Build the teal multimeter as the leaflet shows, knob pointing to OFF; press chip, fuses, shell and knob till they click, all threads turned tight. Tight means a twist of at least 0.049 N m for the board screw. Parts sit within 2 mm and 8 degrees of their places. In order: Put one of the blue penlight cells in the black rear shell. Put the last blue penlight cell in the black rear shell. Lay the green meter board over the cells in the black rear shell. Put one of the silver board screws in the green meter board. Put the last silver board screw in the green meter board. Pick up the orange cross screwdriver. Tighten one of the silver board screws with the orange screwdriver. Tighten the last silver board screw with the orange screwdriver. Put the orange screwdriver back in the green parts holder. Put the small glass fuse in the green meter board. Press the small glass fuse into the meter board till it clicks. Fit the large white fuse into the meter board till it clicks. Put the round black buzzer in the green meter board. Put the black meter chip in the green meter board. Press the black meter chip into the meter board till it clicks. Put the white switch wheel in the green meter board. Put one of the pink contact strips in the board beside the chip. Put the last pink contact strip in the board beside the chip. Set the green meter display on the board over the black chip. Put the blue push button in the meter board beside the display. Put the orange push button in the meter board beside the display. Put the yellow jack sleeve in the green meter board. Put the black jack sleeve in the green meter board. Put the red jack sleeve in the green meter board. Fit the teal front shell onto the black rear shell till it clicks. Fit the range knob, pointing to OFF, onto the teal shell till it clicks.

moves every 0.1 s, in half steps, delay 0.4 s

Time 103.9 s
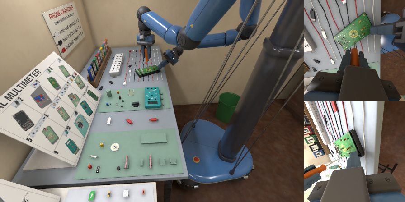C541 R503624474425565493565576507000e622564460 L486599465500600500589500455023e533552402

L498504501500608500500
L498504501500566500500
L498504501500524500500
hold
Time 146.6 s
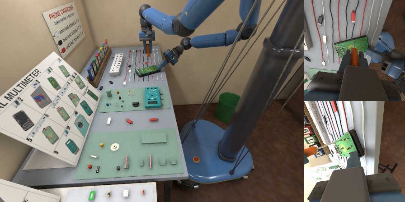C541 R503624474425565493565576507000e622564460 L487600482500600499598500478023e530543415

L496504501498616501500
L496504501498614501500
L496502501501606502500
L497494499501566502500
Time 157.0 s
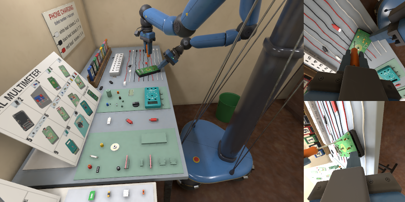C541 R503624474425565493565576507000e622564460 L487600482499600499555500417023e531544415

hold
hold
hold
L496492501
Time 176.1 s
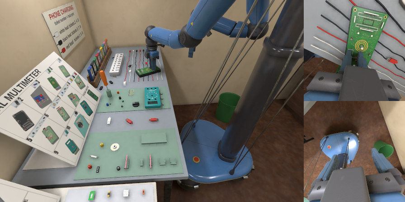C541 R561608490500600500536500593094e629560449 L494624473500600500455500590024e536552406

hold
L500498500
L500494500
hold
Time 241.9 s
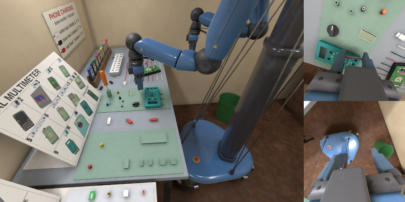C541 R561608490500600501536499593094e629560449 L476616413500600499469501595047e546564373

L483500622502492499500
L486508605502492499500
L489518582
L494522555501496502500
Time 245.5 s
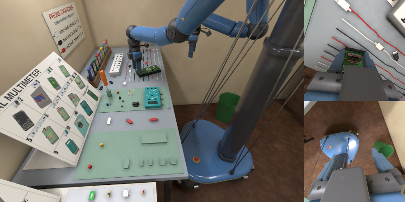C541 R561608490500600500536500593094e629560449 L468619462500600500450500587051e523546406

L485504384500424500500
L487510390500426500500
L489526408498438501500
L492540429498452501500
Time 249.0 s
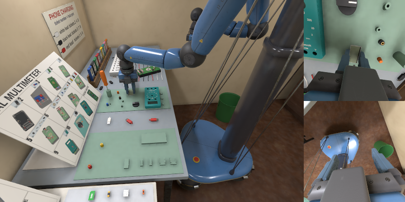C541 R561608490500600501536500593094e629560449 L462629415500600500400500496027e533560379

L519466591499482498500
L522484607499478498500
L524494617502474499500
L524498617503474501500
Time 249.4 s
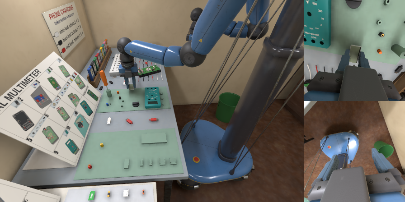C541 R561608490500600501536499593094e629560449 L464621420499600500400499491027e534560381

L522500611503476501500
L520506595502480499500
L516512575502486499500
L510520547500490500500
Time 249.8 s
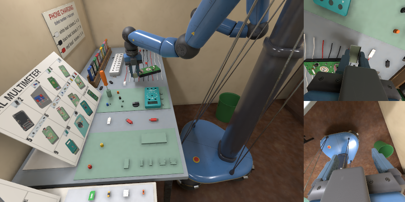C541 R561608490500600501536499593094e629560449 L469616446500600500404500472027e529554395

L505520526500494500500
L501512510
hold
L500500500
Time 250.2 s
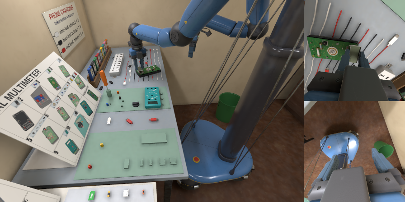C541 R561608490500600501536499593094e629560449 L473618464500600500408500460027e526548405

hold
hold
hold
L500500500
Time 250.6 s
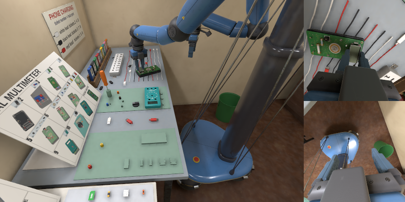C541 R561608490500600501536499593094e629560449 L473621467500600500409500458027e525545408

L500504500
L500506500
L500508500
L500508500
L500506500
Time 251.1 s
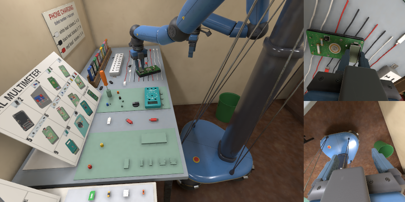C541 R561608490500600500536500593094e629560449 L473621467500600500409500458027e524545408

hold
L502502499
hold
hold
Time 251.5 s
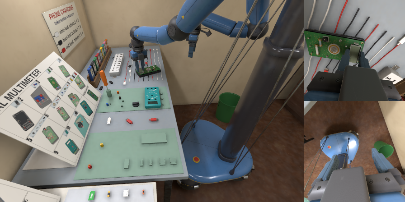C541 R561608490500600501536500593094e629560449 L473623467500600500409500458027e524545409

L500500500500500500510
L500500500500500500504
hold
hold
hold
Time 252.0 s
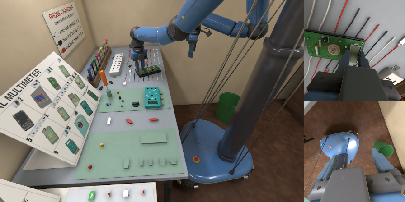C541 R561608490500600501536499593094e629560449 L473623467500600500409500458027e524545409

hold
hold
hold
hold
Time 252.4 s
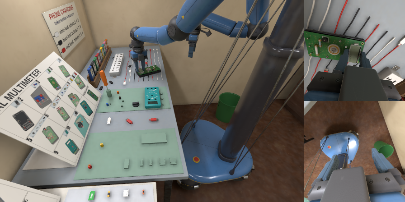C541 R561608490500600501536500593094e629560449 L473623467500600500409500458031e524545409

L502488493500502500500
L504476486500506500491
L507470466500514500500
L513468440500524500500
L516480412500536500500
L515494391500546500500
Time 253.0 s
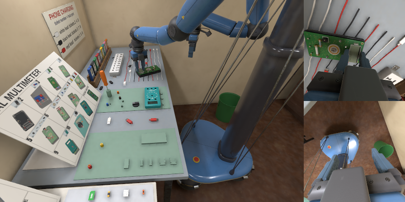C541 R561608490500600500536500593094e629560449 L474622467500600500409500459031e525545408

L505502382500552500500
L495502381499556498500
L483502385497558499500
L471500392498558501500
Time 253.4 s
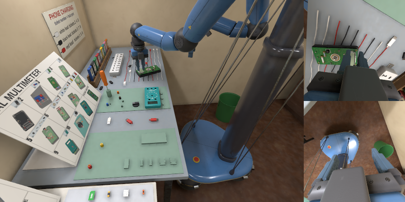C541 R561608490500600500536500593094e629560449 L476616455500600500403500476022e532554397

L457500396498558501500
L445500403498556501500
L432502409498556501500
L420500416500556500500
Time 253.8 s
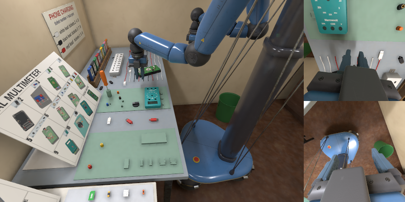C541 R561608490500600500536500593094e629560449 L474616426500600501403500522022e540562379

L408500424500556500500
L402502432498554501500
L407510446498546501500
L420520460498536501500
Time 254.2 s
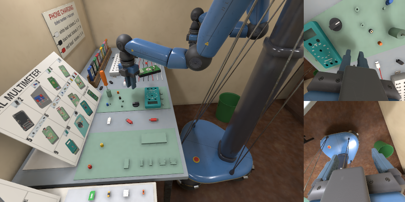C541 R561608490500600500536500593094e629560449 L461617405500600501421500561022e534561375

L445526475498524501500
L468524486499514503500
L485514495
L496502499501502502500
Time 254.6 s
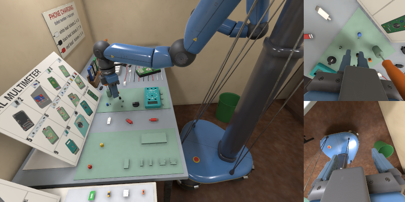C541 R561608490500600500536500593094e629560449 L443618393501600501446500584022e521555374

hold
hold
L500504500
L500510500
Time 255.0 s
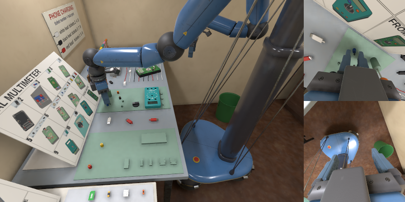C541 R561608490500600501536499593094e629560449 L435623389500600500458500591022e512550374

L499514498
L502518499
L502516499
L500510500
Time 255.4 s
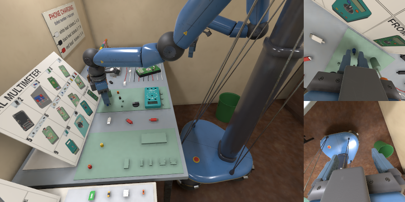C541 R561608490500600501536499593094e629560449 L435623389500600500458500591022e512550374

hold
hold
L500500500500500500486
hold
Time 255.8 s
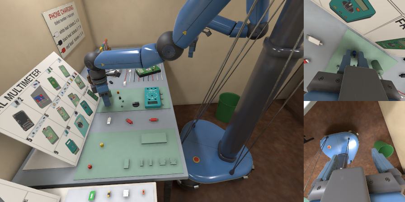C541 R561608490500600501536499593094e629560449 L435627389500600500458500591022e511550374

hold
hold
hold
hold
hold
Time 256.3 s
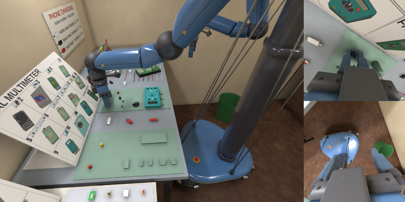C541 R561608490500600501536499593094e629560449 L435627389500600500458500591021e511549374

L500498500500500500497
hold
L500500500
hold
L500498500
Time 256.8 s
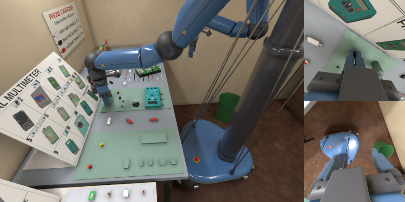C541 R561608490500600501536499593094e629560449 L435627389500600500458500591009e511549374

L500488500
L502474499
L502450499
L500432500
L500432500
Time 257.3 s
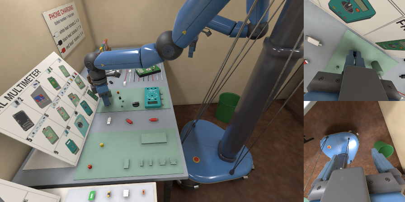C541 R561608490500600501536499593094e629560449 L435627389500600500458500591009e511549374

L503442501
L507464508
L516486516
L533496533
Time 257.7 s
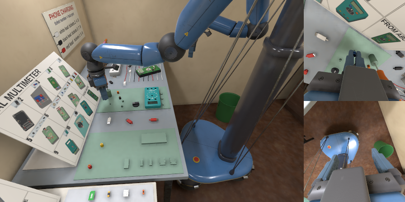C541 R561608490500600501536499593094e629560449 L435615389500600500458500591009e513551374

L550498552
L566500572
L575500586
L576500596
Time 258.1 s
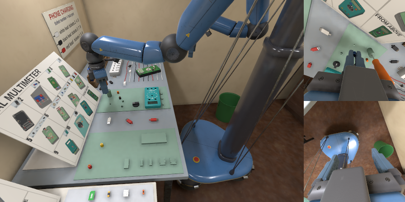C541 R561608490500600501536499593094e629560449 L437608391500600500458500591009e515552374

L574500601
L569500605
L565500607
L559500609
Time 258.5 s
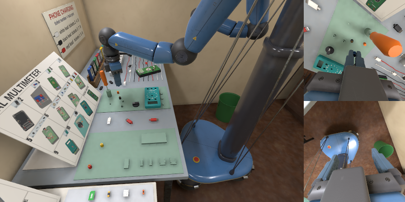C541 R561608490500600501536499593094e629560449 L452608408500600500458500591009e525557378

L556500612
L550506614
L543514612
L534534598
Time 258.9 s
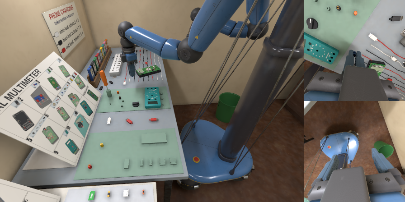C541 R561608490500600501536499593094e629560449 L469608434500600500458500591009e532558387

L525550578
L517544554
L509530531
L502516512
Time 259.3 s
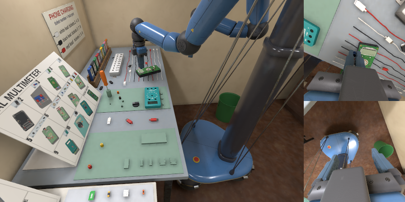C541 R561608490500600501536499593094e629560449 L479612458500600499458500591009e532554399

hold
hold
hold
hold
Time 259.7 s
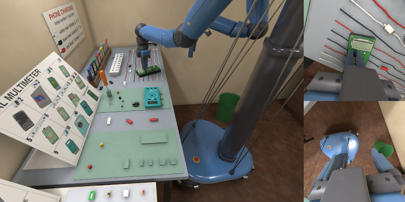C541 R561608490500600501536499593094e629560449 L481620466500600500458500591009e531551404

hold
L500500500
L500504500
L500508500
L500512500
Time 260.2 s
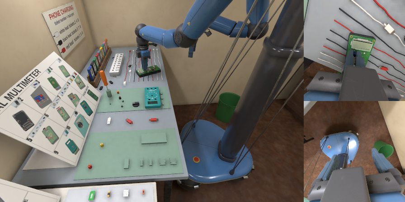C541 R561608490500600500536500593094e629560449 L481620466500600500458500591009e531550404

L500512500
L500508500
L500506500
hold
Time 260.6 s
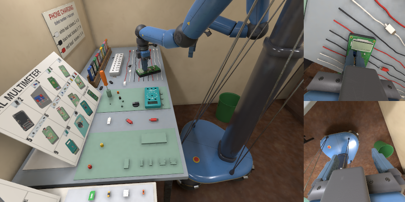C541 R561608490500600501536499593094e629560449 L481621466500600500458500591009e531550404

hold
hold
L500500500500500500504
hold
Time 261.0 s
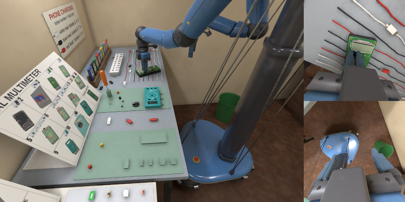C541 R561608490500600501536500593094e629560449 L481623466500600500458500591009e530550405

hold
hold
hold
hold
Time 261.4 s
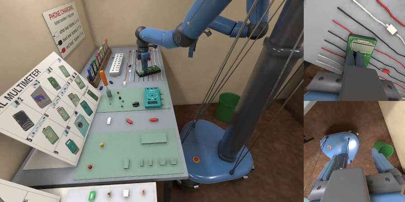C541 R561608490500600501536500593094e629560449 L481623466500600500458500591009e530550405

hold
hold
L499488496500504500500
L495476491500510500509
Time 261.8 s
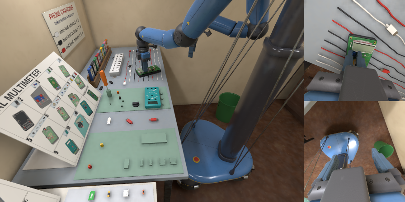C541 R561608490500600501536500593094e629560449 L481623466500600500458500591013e530550405

L487470481500522500500
L479472469500540500500
L466482452500562500500
L457494439500578500500
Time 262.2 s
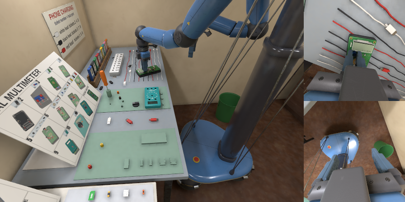C541 R561608490500600500536500593094e629560449 L481620465500600500461500592013e531551404

L450500430498588501500
L447500427498596501500
L446500425500598500500
L446500425500598500500
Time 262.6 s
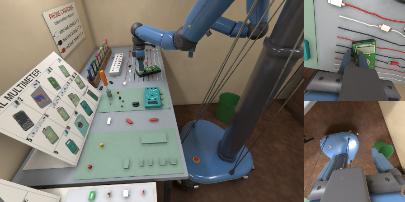C541 R561608490500600500536500593094e629560449 L475616457500600501496499600022e530552400

L446500425498598501500
L446500425498598501500
L447498427498596501500
L448500431500592500500
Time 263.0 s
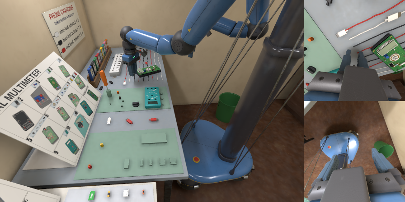C541 R561608490500600500536500593094e629560449 L462617439500600501570499571022e526554392

L456512441500580500500
L467524454499564503500
L479526469499542503500
L487524481500524500500
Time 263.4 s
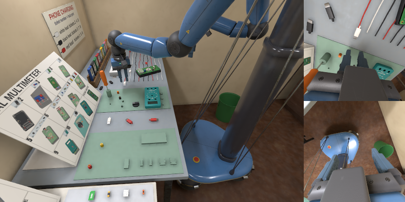C541 R561608490500600500536500593094e629560449 L451616425500600500599500515022e522553388

L495514493500512500500
hold
hold
hold
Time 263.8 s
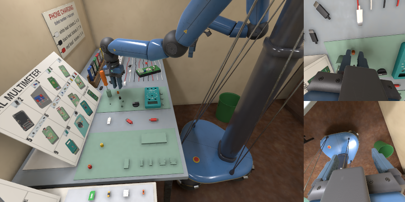C541 R561608490500600501536499593094e629560449 L445621416500600500596500474022e518552384

hold
L500504500
L499508498
L501514497
L501518497
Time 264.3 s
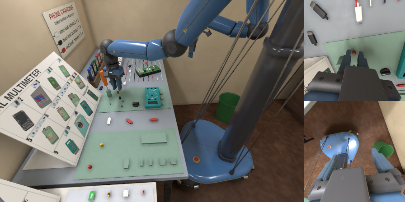C541 R561608490500600501536500593094e629560449 L444623416500600500596500470022e517551384

L500516500
L500508500
L500504500
hold
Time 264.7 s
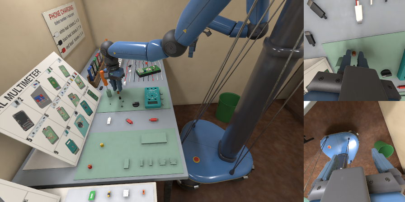C541 R561608490500600501536500593094e629560449 L445625415500600500596500471022e517551384

hold
L500498500500500500486
hold
hold
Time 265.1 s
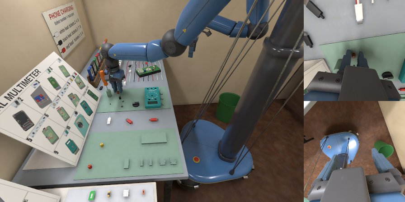C541 R561608490500600501536500593094e629560449 L445627415500600500596500471022e516551384

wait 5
L501488502
L505476507500502500500
L514458523500508500500
L525446540500516500500
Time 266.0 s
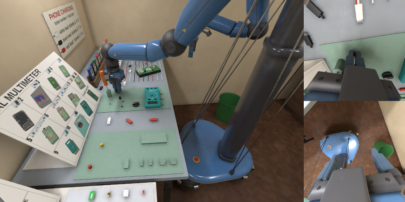C541 R561608490500600501536499593094e629560449 L445627415500600500596500471009e516551384

L537452563500526500500
L547468581500534500500
L556486595500538500500
L562496604499542498500
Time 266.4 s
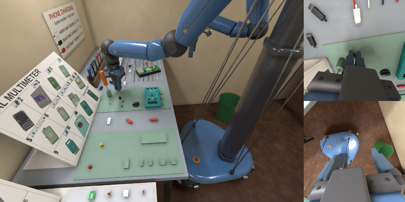C541 R561608490500600501536499593094e629560449 L446622417500600500595500468009e518552385

L562500605499544498500
L560500606500544500500
L560500604502542499500
L558500598502540499500
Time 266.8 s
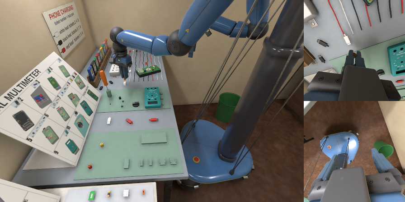C541 R561608490500600501536499593094e629560449 L458614437499600500582500443009e524552393

L550508582500534500500
L539518565500526500500
L526524544502518499500
L513524525502510499500
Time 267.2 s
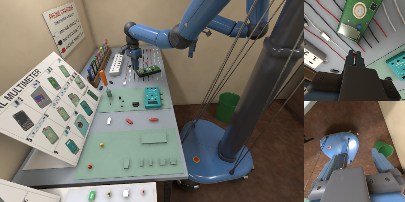C541 R561608490500600501536499593094e629560449 L469614458500600499562500422009e526550402

L505514509
hold
hold
L500498500
